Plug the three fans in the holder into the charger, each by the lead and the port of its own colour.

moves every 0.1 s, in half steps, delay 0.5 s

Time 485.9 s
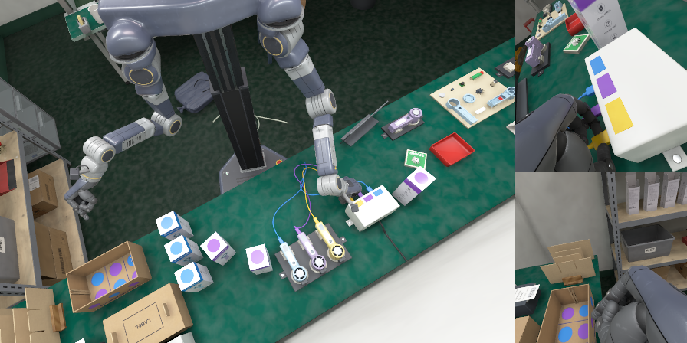C564 R334700312508571430401501490000t521544580i517546624m507544574r490540566l478539560e385709410 L562769342499599488416493445004t519467606i519441607m506455562r490457556l478458550e535702411

hold
L503500501
hold
L504502498
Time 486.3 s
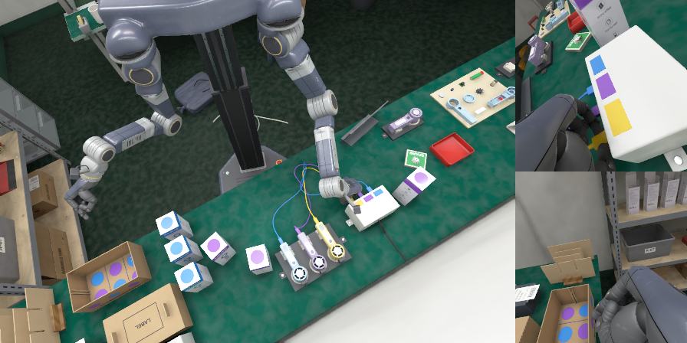C564 R334700312508571430401501490000t521544580i517546624m507544574r490540566l478539560e385709410 L562769342498599490418492444004t519467606i519441607m506455562r490457556l478458550e536701409

L505502497
L504500495
hold
hold
L503500501
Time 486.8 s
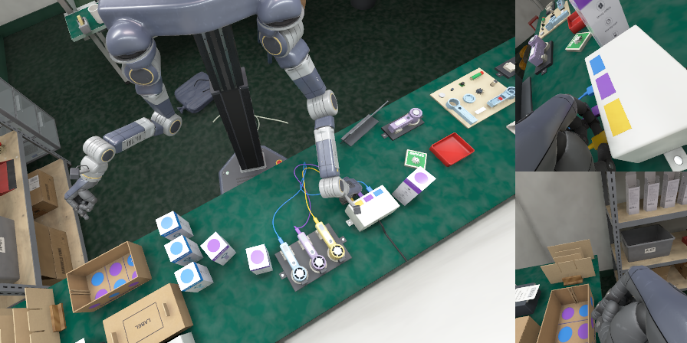C564 R334700312508571430401501490000t521544580i517546624m507544574r490540566l478539560e385709410 L562769342498599490418492444004t519467606i519441607m506455562r490457556l478458550e536700408

L499500507e505500509
L499500507499506503500
L501500506497510504500t501481489i503516491
L502500504496512505500t501481488i503517490
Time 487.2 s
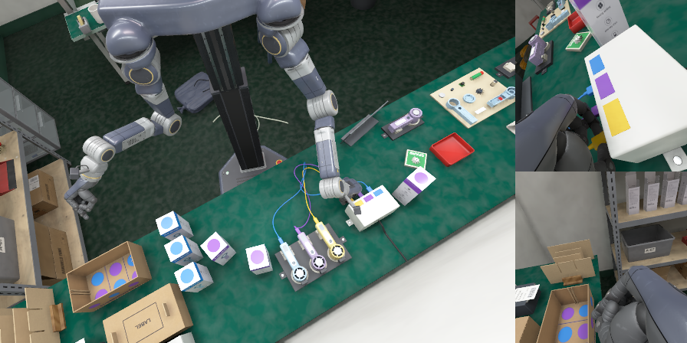C564 R334700312508571430401501490000t521544580i517546624m507544574r490540566l478539560e385709410 L562769342498600490418493443004t519467606i519441607m506455562r490457556l478458550e536700408

L504500503497512506500t501480487
hold
L505502497
L507504496
